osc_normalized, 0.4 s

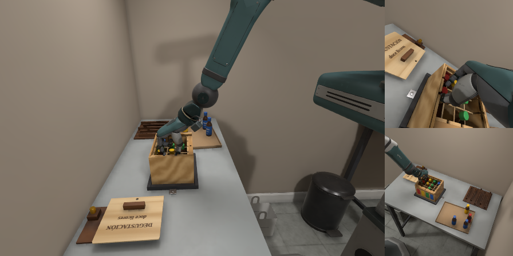R 207 586 914, 0 0 -100, 27 96 0, 14, tips 16 26 125, 15 67 126, 6 44 69. Base. Camera -320 537 1254, 91 -5 -42, -6 -100 -1

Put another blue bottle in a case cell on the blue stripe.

[0.113, -0.063, 0.172, 0.001, 0.001, -0.055, 0.68, -0.005, -0.006, 0.000, 0.001, 0.006, -0.006, 0.000, -0.001, 0.014, 0.000, 0.000, 0.000]
